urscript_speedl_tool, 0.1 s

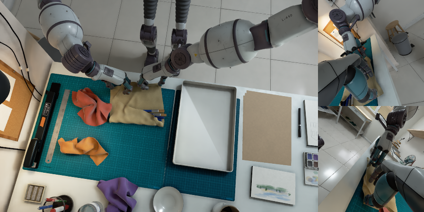R -177 1000 391, 1 99 -13, 99 -3 -16, 43, tips 22 26 154, 30 90 155, 5 90 154. L -18 1000 410, -2 99 -14, 99 4 10, 41, tips 21 -27 153, 30 -89 154, 6 -89 154. Base. Camera 1038, 1 96 29, 100 -1 0

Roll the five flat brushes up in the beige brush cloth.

speedl(in_tool([-0.007, 0.006, -0.002, 0.02, 0.29, -0.16]), a=5) # right
rq_move(159) # right
set_thumb([0.000, 0.000, 0.000]) # right
set_index([0.000, 0.000, 0.000]) # right
set_middle([0.000, 0.000, 0.000]) # right
speedl(in_tool([-0.036, -0.011, 0.007, -0.02, 0.32, 0.28]), a=5) # left
rq_move(158) # left
set_thumb([0.000, 0.000, 0.000]) # left
set_index([0.000, -0.020, -0.006]) # left
set_middle([0.000, -0.019, 0.000]) # left
set_base([0.000, 0.000, 0.00])
